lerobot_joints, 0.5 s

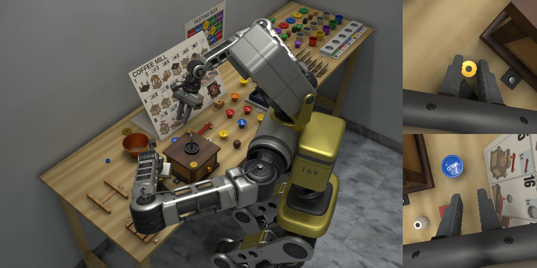R joints 105 48 -118 104 -71 47 -28, 462 -132 85, 12 43 -89, 96 -26 0, 22. L joints 90 47 -111 108 -89 44 -17, 433 109 16, 12 -44 -89, -97 -26 0, 21. Torso joints 320. Base. Camera -89 894 1140, 30 -65 -70, -91 -41 0
{"right_j1.pos": 105.0, "right_j2.pos": 47.7, "right_j3.pos": -117.7, "right_j4.pos": 104.5, "right_j5.pos": -70.9, "right_j6.pos": 47.4, "right_j7.pos": -28.3, "right_grip.pos": 20, "left_j1.pos": 89.6, "left_j2.pos": 47.4, "left_j3.pos": -111.2, "left_j4.pos": 108.2, "left_j5.pos": -89.2, "left_j6.pos": 43.6, "left_j7.pos": -17.4, "left_grip.pos": 19, "t1.pos": 320.0, "forward.pos": 0.0, "left.pos": 0.0, "turn_left.pos": 0.0}

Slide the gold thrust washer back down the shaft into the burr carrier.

{"right_j1.pos": 105.0, "right_j2.pos": 47.7, "right_j3.pos": -117.7, "right_j4.pos": 104.5, "right_j5.pos": -70.9, "right_j6.pos": 47.4, "right_j7.pos": -28.2, "right_grip.pos": 20, "left_j1.pos": 92.2, "left_j2.pos": 50.3, "left_j3.pos": -109.8, "left_j4.pos": 110.8, "left_j5.pos": -86.9, "left_j6.pos": 46.6, "left_j7.pos": -18.3, "left_grip.pos": 16, "t1.pos": 320.0, "forward.pos": 0.0, "left.pos": 0.0, "turn_left.pos": 0.0}
